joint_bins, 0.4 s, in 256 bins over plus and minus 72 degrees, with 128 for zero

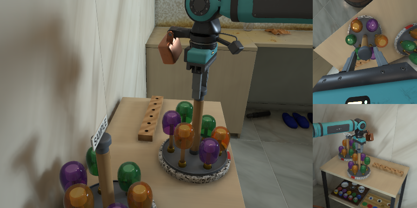R joints 30 -5 99 0 86 -7, 531 -271 1016, 0 0 -100, 39 92 0, 50. Camera 620 371 1316, 4 -88 -47, -100 -4 0

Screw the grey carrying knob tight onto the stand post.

128 128 128 128 128 44 117
